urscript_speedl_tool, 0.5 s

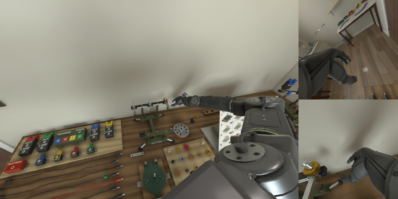R 174 578 577, -75 65 8, 26 18 95, 24, tips 12 14 104, 13 65 105, 6 36 62, -8 34 55, -18 32 50. L -800 432 -71, 0 100 -1, 82 0 57, 44, tips 12 -11 105, 20 -67 105, 6 -68 105, -8 -34 55, -18 -33 50. Base. Head -30 43. Camera 1541, 0 68 73, 100 0 0

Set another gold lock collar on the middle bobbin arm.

speedl(in_tool([-0.101, 0.079, -0.125, -0.31, -0.67, 0.58]), a=5) # right
rq_move(179) # right
set_thumb([0.000, 0.000, 0.000]) # right
set_index([0.000, 0.000, 0.000]) # right
set_middle([0.000, 0.000, 0.000]) # right
set_ring([0.000, 0.000, 0.000]) # right
set_little([0.000, 0.000, 0.000]) # right
speedl(in_tool([-0.001, 0.000, 0.000, 0.00, 0.00, 0.00]), a=5) # left
rq_move(115) # left
set_thumb([0.000, 0.000, 0.000]) # left
set_index([0.000, 0.000, 0.000]) # left
set_middle([0.000, 0.000, 0.000]) # left
set_ring([0.000, 0.000, 0.000]) # left
set_little([0.000, 0.000, 0.000]) # left
set_base([0.000, 0.000, 0.000])
set_head([0.00, 0.00])
